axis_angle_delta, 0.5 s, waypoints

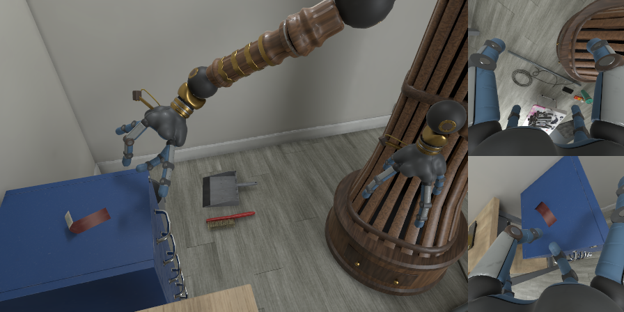R 823 -721 911, 74 -32 -59, -54 24 -81, 26, tips 0 -23 179, 146 0 157, 0 23 179, -146 0 157. L 402 -72 759, -1 -3 -100, -82 -57 2, 195, tips 0 110 179, 110 0 179, 0 -110 179, -110 0 179. Camera 1208 -170 1502, -62 -39 -68, -52 85 -1

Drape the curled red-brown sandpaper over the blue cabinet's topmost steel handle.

right position: 0.0 0.0 0.0; gripper: 2.6; thumb: 0.0 0.0 0.0; index: 0.0 0.0 0.0; middle: 0.0 0.0 0.0; ring: 0.0 0.0 0.0
left position: 0.0 0.0 -11.9; rotation: -0.61 -0.79 -0.01 0.1
